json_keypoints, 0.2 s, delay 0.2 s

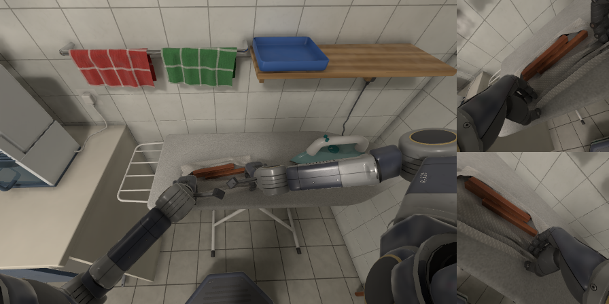R 449 -110 895, 0 1 -100, 100 8 0, 22, tips 14 27 125, 21 64 126, 5 64 125, -13 65 122, -28 66 110. L 410 98 894, 1 0 -100, -100 -8 -1, 21, tips 15 -28 124, 21 -65 126, 4 -65 125, -13 -64 122, -28 -67 109. Base. Camera 109 -5 1494, 64 -4 -77, -7 -100 0
{"right": {"points": [449.8, -111.2, 1014.6, 428.4, -111.9, 894.7, 470.2, -108.6, 894.5], "thumb": [14.3, 27.1, 125.2], "index": [21.2, 64.2, 125.9], "middle": [4.5, 63.9, 125.3], "ring": [-12.7, 64.5, 121.6], "little": [-27.8, 66.1, 109.5]}, "left": {"points": [409.0, 97.1, 1014.3, 389.1, 96.1, 894.2, 430.2, 99.2, 894.4], "thumb": [15.0, -28.5, 124.3], "index": [21.0, -64.5, 125.6], "middle": [3.6, -65.0, 125.0], "ring": [-12.7, -63.5, 122.0], "little": [-27.6, -66.8, 109.4]}, "base": [0.0, 0.0, 0.000]}

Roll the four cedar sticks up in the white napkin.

{"right": {"points": [456.4, -111.3, 1011.9, 444.4, -111.4, 892.0, 467.7, -109.6, 891.9], "thumb": [15.0, 36.4, 124.2], "index": [21.3, 54.0, 124.9], "middle": [4.0, 55.5, 125.4], "ring": [-12.7, 56.1, 121.7], "little": [-28.0, 55.8, 109.6]}, "left": {"points": [415.1, 97.0, 1011.0, 401.3, 96.8, 891.0, 428.3, 98.7, 890.9], "thumb": [15.0, -35.1, 124.3], "index": [21.2, -55.1, 125.7], "middle": [3.6, -57.1, 125.1], "ring": [-12.7, -53.4, 122.1], "little": [-27.7, -57.8, 109.4]}, "base": [-0.1, 0.2, 0.000]}
